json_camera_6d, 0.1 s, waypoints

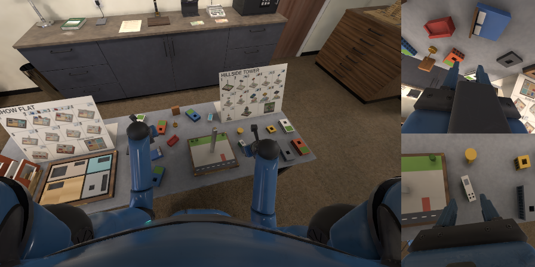R 240 72 728, 3 7 100, 94 -34 -1, 54. L -257 14 760, -12 10 99, -89 44 -15, 42. Base. Head 0 56. Camera 740, 0 -56 -83
{"right": {"position": [0.240, 0.072, 0.728], "rotation": [-0.337, -0.938, 0.080, 0.941, -0.338, -0.008], "gripper": 0.054}, "left": {"position": [-0.257, 0.014, 0.760], "rotation": [0.445, 0.895, -0.040, -0.888, 0.435, -0.151], "gripper": 0.042}, "base": [0.000, 0.000, 0.000], "head": [-0.001, 0.977]}

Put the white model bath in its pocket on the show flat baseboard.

{"right": {"position": [0.240, 0.072, 0.728], "rotation": [-0.345, -0.935, 0.083, 0.938, -0.346, 0.001], "gripper": 0.054}, "left": {"position": [-0.207, -0.011, 0.777], "rotation": [0.366, 0.929, -0.063, -0.927, 0.358, -0.110], "gripper": 0.042}, "base": [0.000, 0.000, 0.000], "head": [0.004, 0.978]}
